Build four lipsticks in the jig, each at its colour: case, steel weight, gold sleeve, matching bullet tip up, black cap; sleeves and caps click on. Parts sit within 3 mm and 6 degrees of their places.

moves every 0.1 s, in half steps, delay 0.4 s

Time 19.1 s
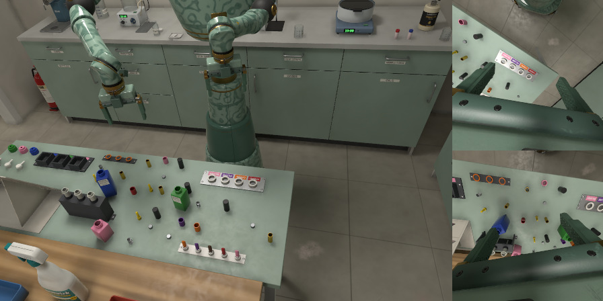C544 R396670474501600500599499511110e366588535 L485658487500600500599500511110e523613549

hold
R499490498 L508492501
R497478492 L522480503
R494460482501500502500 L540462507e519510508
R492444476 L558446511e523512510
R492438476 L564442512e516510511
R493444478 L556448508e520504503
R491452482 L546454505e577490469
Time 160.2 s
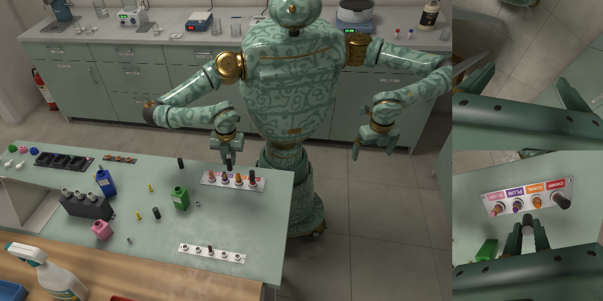C544 R485707449499600500598501479020e420668480 L606708446500600500599500511110e669651481

R500500500
hold
R498502501
R498510501
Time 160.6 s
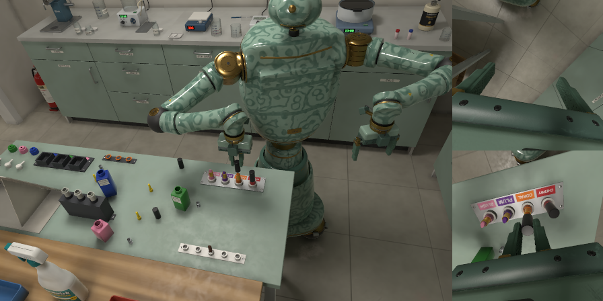C544 R490711449500600500597500476020e424672475 L606708446500600500599500511110e669651481

R498520501
R500524503
R498520501
R500516500
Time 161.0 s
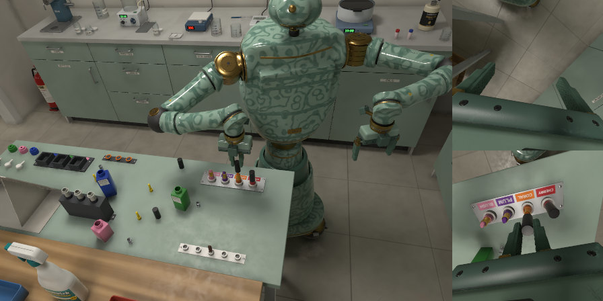C544 R490711449500600500597500476020e424672475 L606708446500600500599500512110e669651481

R500516500
R501518502e502516506
R500522503e504522509
R500520500
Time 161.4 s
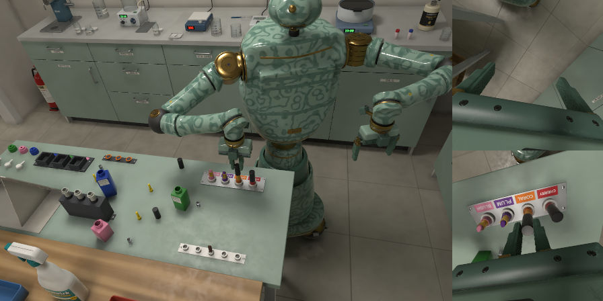C544 R489715449500600500597500476020e424675476 L606708446500600500599500512110e669651481

R500518500
R500516500
R500516500
R498518501
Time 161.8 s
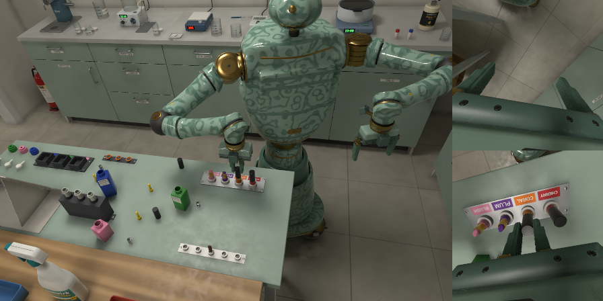C544 R489720449500600500597500476020e424678478 L606708446500600500599500511110e669651481

R498522501
R498524501
R498520501
R498510501
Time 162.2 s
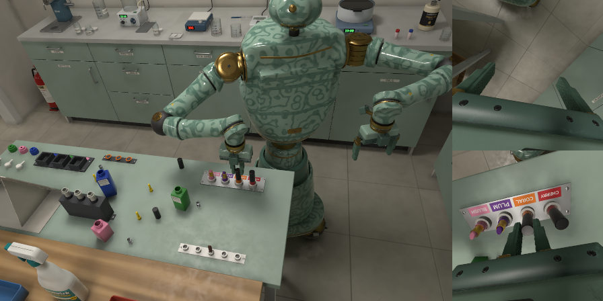C544 R490722449500600500597500476020e424680479 L606708446500600500599500512110e669651481

R498500501
R500492503
R500486503
R501486502
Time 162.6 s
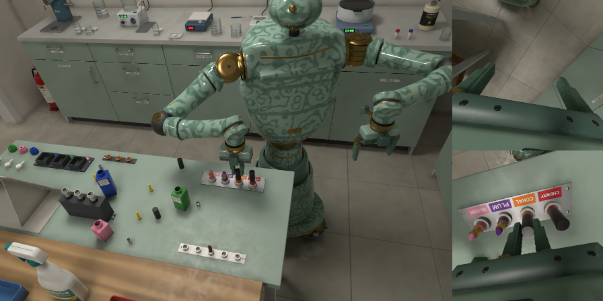C544 R490722449500600499597500476020e424680479 L606708446500600500599500512110e669651481

hold
hold
hold
R500506503
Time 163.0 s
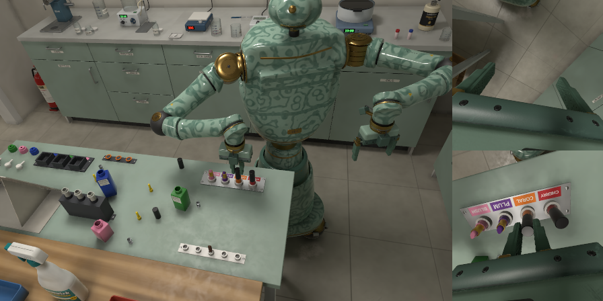C544 R489721449500600500597500476020e424679478 L606708446500600500599500511110e669651481

R500512503500500500510
R500510503
R500504500
hold
hold
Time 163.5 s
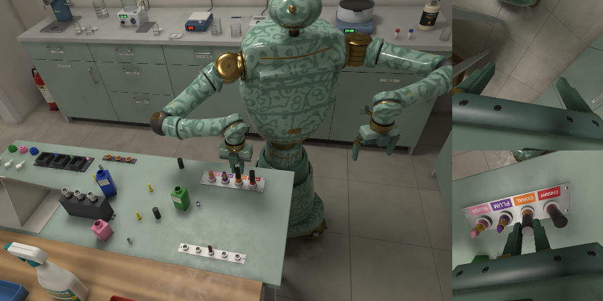C544 R490720449500600500597500476020e424679478 L606708446500600500599500511110e669651481

hold
R498482501
R497460502
R481440504
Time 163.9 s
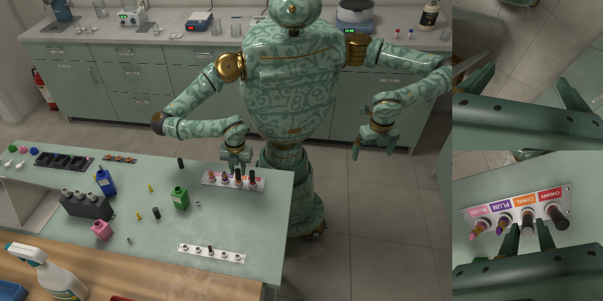C544 R490722449500600500597500476030e424680479 L606708446500600500599500511110e669651481

R460434510
R430452517
R408478524
R399498529503500500500
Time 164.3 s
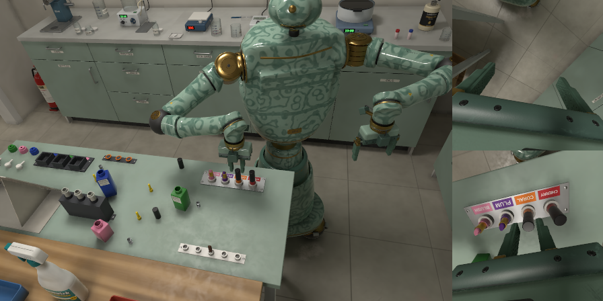C544 R489717450500600500597500476030e424677478 L606708446500600500599500512110e669651481

R398506531501500502505
R401508535
R402508543
R407508553
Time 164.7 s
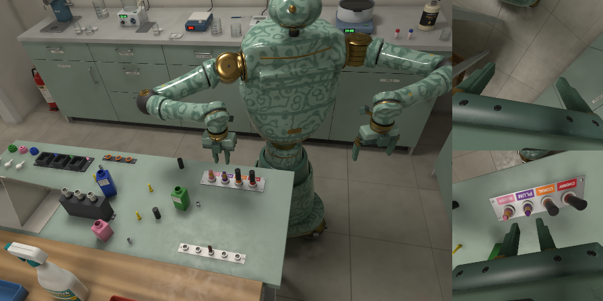C544 R474709453500600500597500476030e414662489 L606708446500600500599500511110e669651481

R412510559
R415514564
R421522565
R435536554
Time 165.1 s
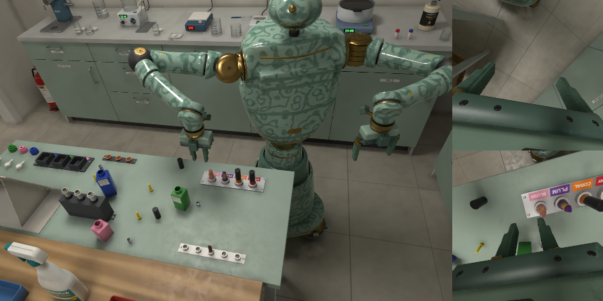C544 R453711460500600500597500476035e411632511 L606708446500600500599500512110e669651482

R453546540e502510523
R472544523
R490534510
R497518502
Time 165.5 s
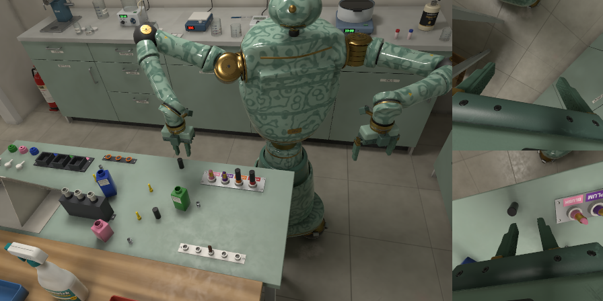C544 R436715473500600500597500475035e416619528 L606708446500600500599500512110e669651481

R500506500
hold
hold
R500520500
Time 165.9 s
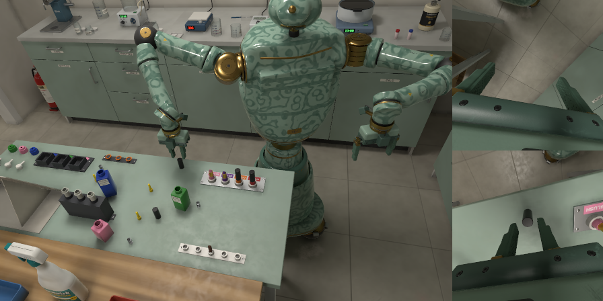C544 R431724477500600500597500476035e416621530 L606708446500600500599500511110e669651481

R500538500
R501536502
R500520500500500500465
R500508500
R501504502
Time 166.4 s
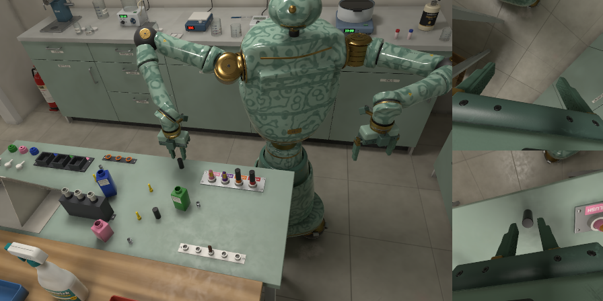C544 R431725477499600500597500475035e415622529 L606708446500600500599500511110e669651481

hold
hold
hold
hold
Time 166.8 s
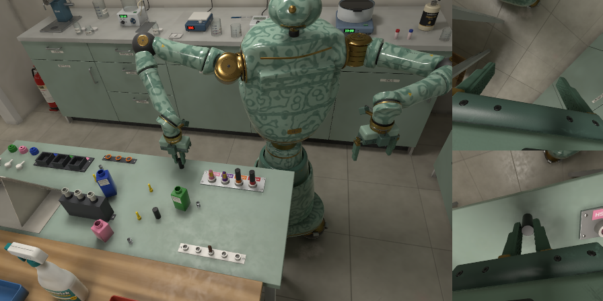C544 R431731477500600500597500476020e414625526 L606708446500600500599500511110e669651481

R506486498
R515466494
R537448480
R560442467e498500491
R578444457e490514473
R585448453e485524456
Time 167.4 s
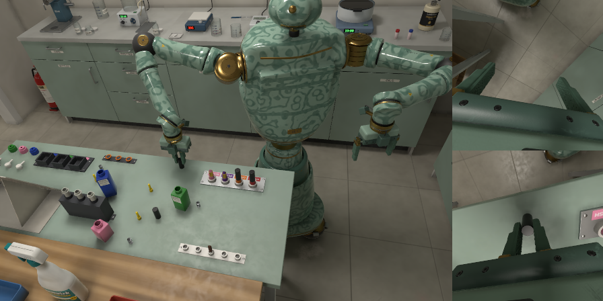C544 R431730476500600500597500476020e414625526 L606708446500600500599500512110e669651481

R588452451e482538439
R590454450e480558427
R592460449e481588412
R593468450
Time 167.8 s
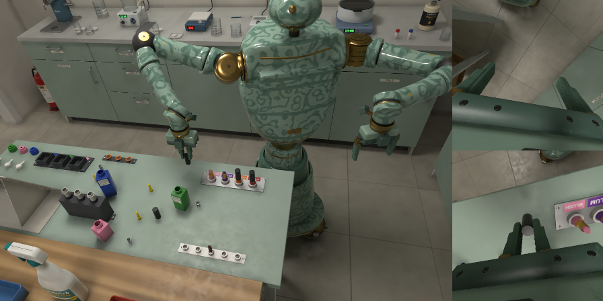C544 R442719471499600500597501476020e414624524 L606708446500600500599500512110e669651481

R587484452
R574502459499500498500
R550516470
R526524485
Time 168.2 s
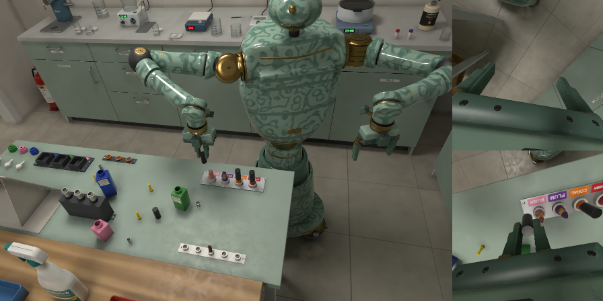C544 R460709461499600500597501476020e410636509 L606708446500600500599500511110e669651481

R510518497
hold
hold
hold
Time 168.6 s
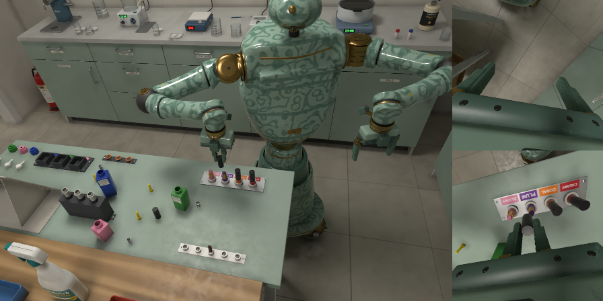C544 R475708453500600501597500476020e414664490 L606708446500600500599500511110e669651481

R500510500
R499522498
R499524498
R500520500
R501516502
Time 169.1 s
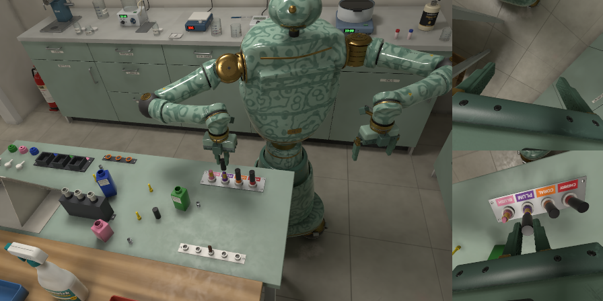C544 R477711453500600500597500476020e415666489 L606708446500600500599500511110e669651481

R501514502
R500518500
R500522500
R500522503
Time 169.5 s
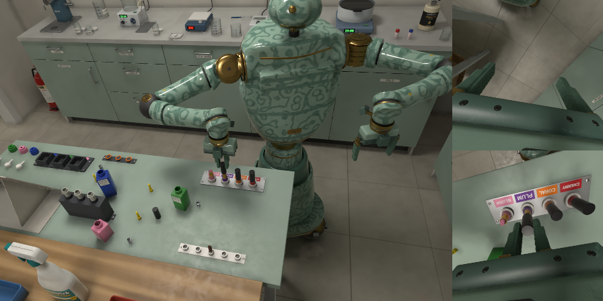C544 R476715452500600500597500476020e415668490 L606708446500600500599500512110e669651481

R500522503
R500528500
R502532499
R503532500
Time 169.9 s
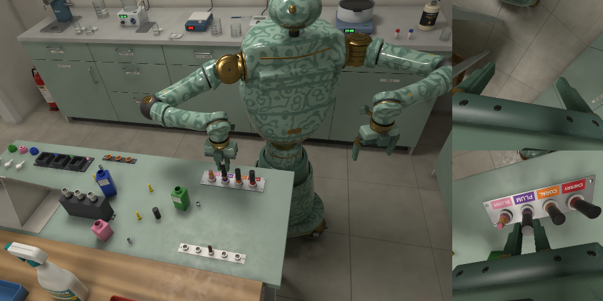C544 R477719452500600500597500476020e415669490 L606708446500600500599500511110e669651481

R502530503
hold
hold
R501518502
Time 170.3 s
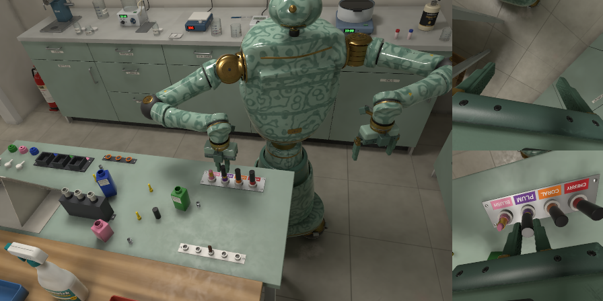C544 R476721452499600500597501476021e415670491 L606708446500600500599500512110e669651481

R502510503
R502502503
R502494503
R501492502
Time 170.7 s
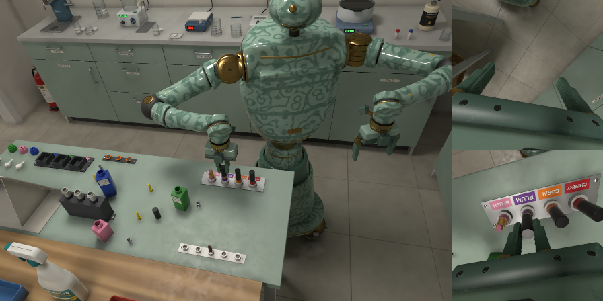C544 R476721452499600499597501476020e415670491 L606708446500600500599500511110e669651481

hold
hold
hold
R501504502
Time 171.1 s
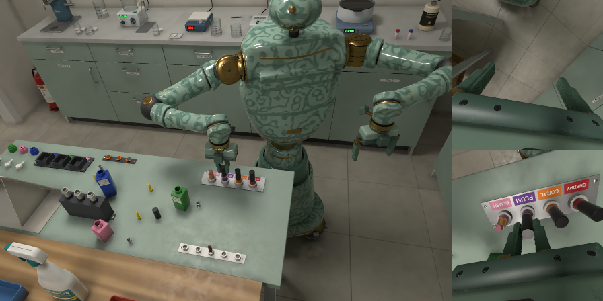C544 R476721452500600500597500476020e415670491 L606708446500600500599500511110e669651481

R500510500
R500512500
R498512501500500500510
hold
R500504500
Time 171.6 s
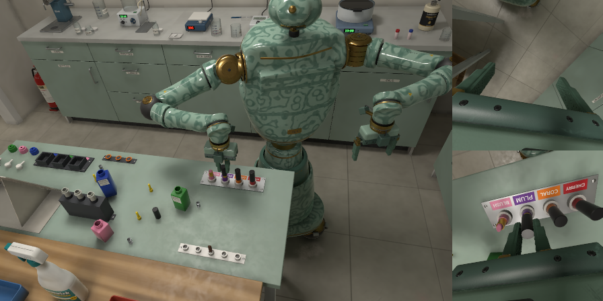C544 R476720452500600500597500476020e415670491 L606708446500600500599500511110e669651481

hold
R501500502
R501500504
R501500504
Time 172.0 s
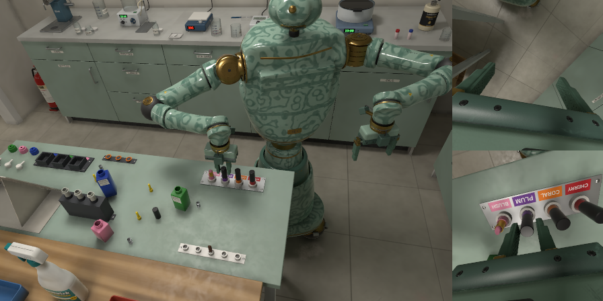C544 R476723452500600500597500476030e415671491 L606708446500600500599500512110e669651481

R501498504
hold
hold
hold
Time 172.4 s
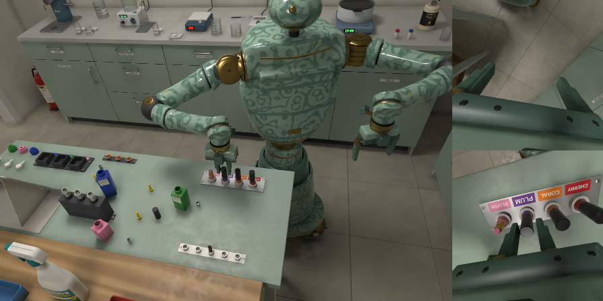C544 R477723452500600500597500476030e415671491 L606708446500600500599500511110e669651481

R499500498
R497500500500500500470
hold
hold
R500500500
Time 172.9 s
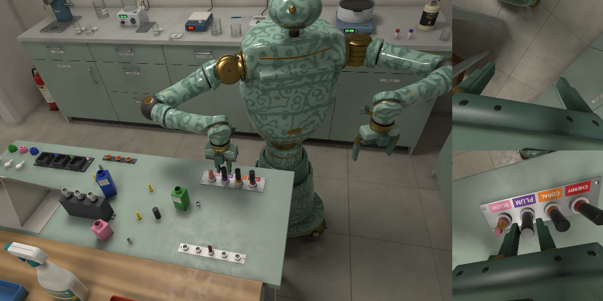C544 R477723453500600500597500476030e415670491 L606708446500600500599500511110e669651481

hold
R500506500
R500512500
R501516502
R501520502
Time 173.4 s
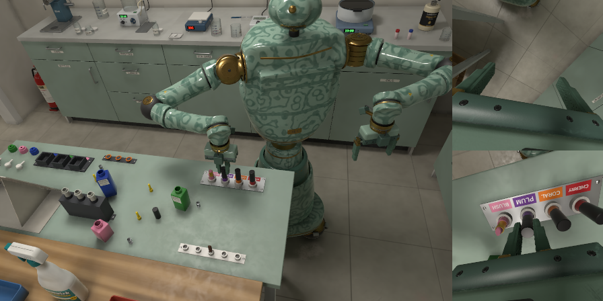C544 R476723452500600500597500476020e415670491 L606708446500600500599500511110e669651481

R498522501
hold
R498514501
R500506500
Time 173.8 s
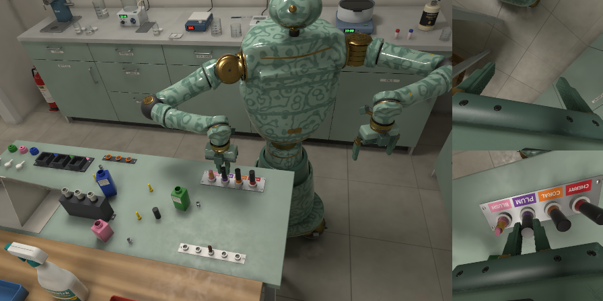C544 R476724452500600499597500476020e415670491 L606708446500600500599500511110e669651481

R500496500
R500490500
R498490501
hold
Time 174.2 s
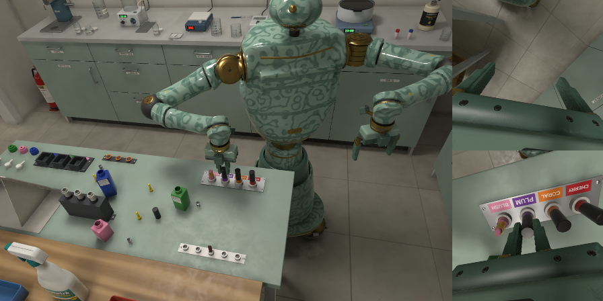C544 R476724452500600500597500476020e415670492 L606708446500600500599500512110e669651481

R501498502
hold
hold
R500504500
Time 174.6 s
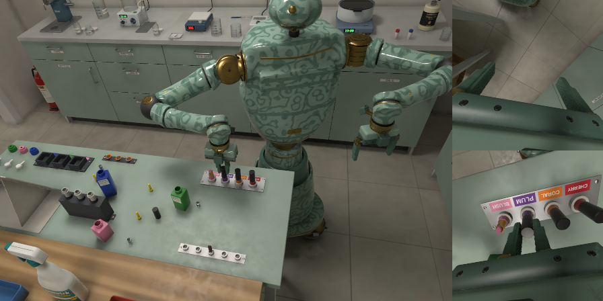C544 R476722452500600500597500476020e415670491 L606708446500600500599500511110e669651481

R500508500500500500510
hold
R498502501
hold
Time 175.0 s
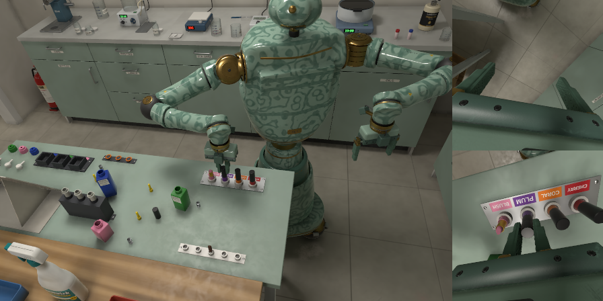C544 R476722452500600500597500476020e415670491 L606708446500600500599500511110e669651481

hold
hold
R501482502
R500460500
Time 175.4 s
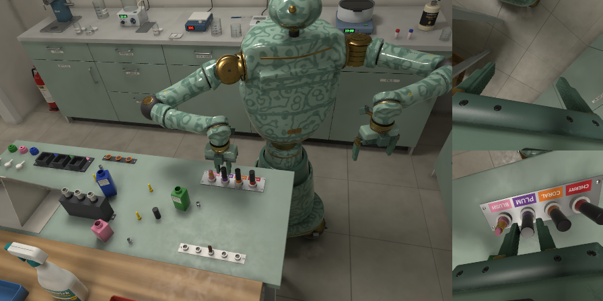C544 R476723452500600500597500476030e415670491 L606708446500600500599500512110e669651481

R494432495
R482416489
R458420477
R434438465
R416460455
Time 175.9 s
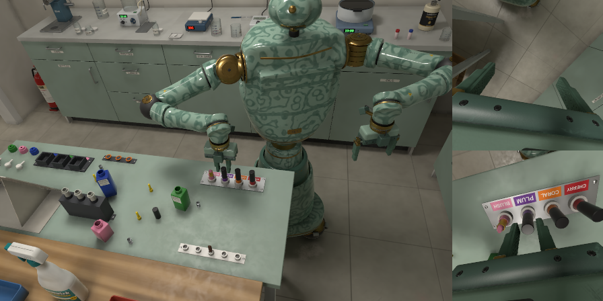C544 R476720452500600500597500476030e415668491 L606708446500600500599500512110e669651481

R407480450500500500505
R406498448
R406506448
R406514448
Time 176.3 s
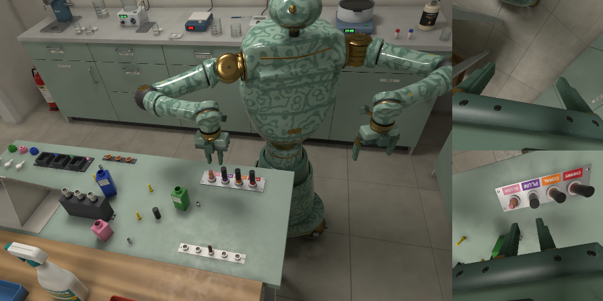C544 R468704448500600500597500476030e412658493 L606708446500600500599500511110e669651481

R406520448
R407526450501500502500
R409532449
R413540451
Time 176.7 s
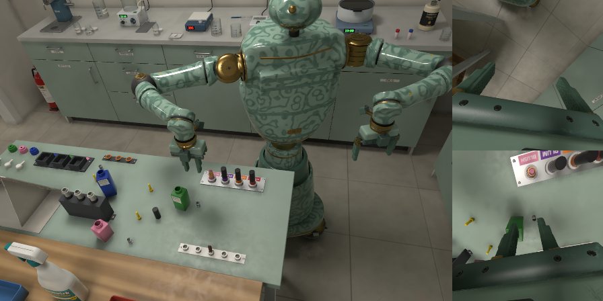C544 R450702437501600500597499476035e411651498 L606708446500600500599500512110e669651481

R419550456
R435558464
R452562473
R474554485e512536486
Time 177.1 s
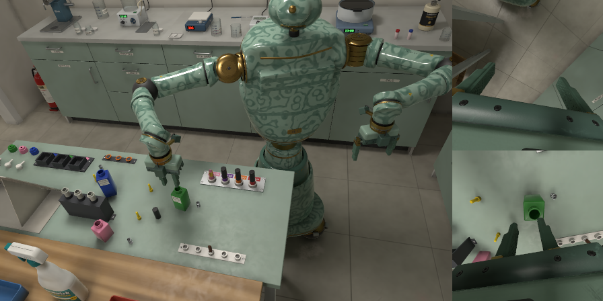C544 R430707426501600501597499476035e411656495 L606708446500600500599500511110e669651481

R490542493e509530496
R499522498
hold
hold
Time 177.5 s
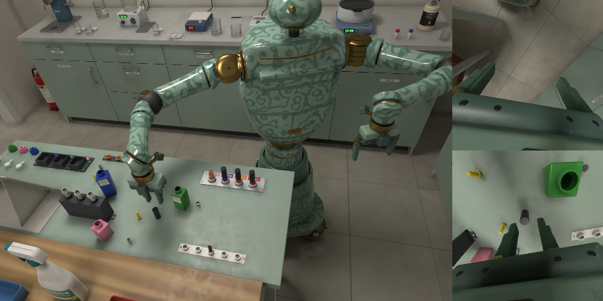C544 R418717418501600501597499476035e414665490 L606708446500600500599500511110e669651481

R501520502
R500538503
R500538503
R500522500500500500465
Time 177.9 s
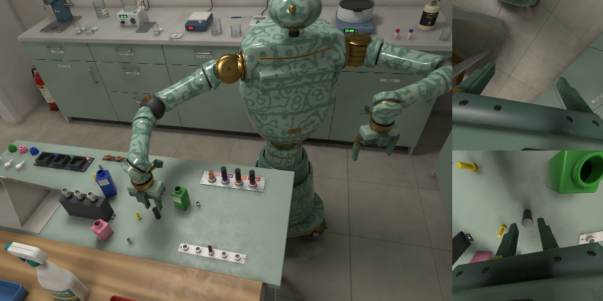C544 R415724417500600500597500476035e415669489 L606708446500600500599500512110e669651481

R500510500
hold
hold
hold
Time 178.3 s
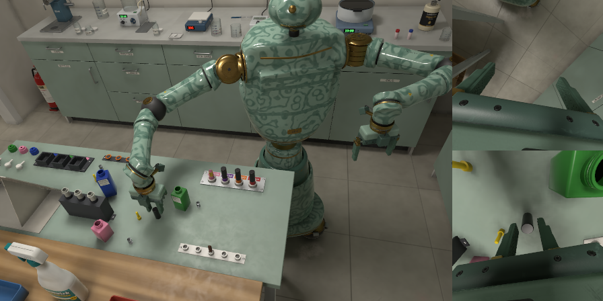C544 R415729417500600500597500476035e416671489 L606708446500600500599500511110e669651481

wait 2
R500482500
R501460502
R506428505
R514408512
